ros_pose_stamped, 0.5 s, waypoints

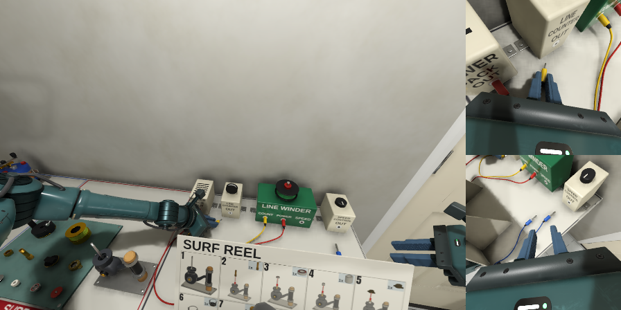R 396 -348 158, 34 55 -76, 85 -53 0, 28. L 503 144 16, 46 -49 -74, -74 -67 -1, 10. Base. Camera 116 13 591, 82 12 -56, 15 -99 0
right_pose: {position: {x: 0.3955, y: -0.3481, z: 0.1578}, orientation: {x: -0.820, y: -0.457, z: -0.301, w: 0.167}}
right_gripper: {position: 0.0284}
left_pose: {position: {x: 0.5033, y: 0.1437, z: 0.0157}, orientation: {x: 0.854, y: -0.379, z: 0.330, w: 0.139}}
left_gripper: {position: 0.0098}
base: {forward: 0.0000, left: 0.0000, turn_left: 0.000}

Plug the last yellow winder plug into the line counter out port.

right_pose: {position: {x: 0.3964, y: -0.3480, z: 0.1575}, orientation: {x: -0.820, y: -0.457, z: -0.301, w: 0.167}}
left_pose: {position: {x: 0.4977, y: 0.1345, z: 0.0467}, orientation: {x: 0.869, y: -0.347, z: 0.330, w: 0.123}}
left_gripper: {position: 0.0000}
base: {forward: 0.0002, left: 0.0000, turn_left: 0.000}
